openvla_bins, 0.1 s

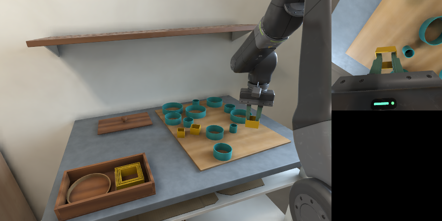R 336 38 723, 5 91 42, -92 -11 36, 22. Base. Camera 437, -5 -90 -42

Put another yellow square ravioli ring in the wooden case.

111 132 121 128 122 125 58 128 128 128
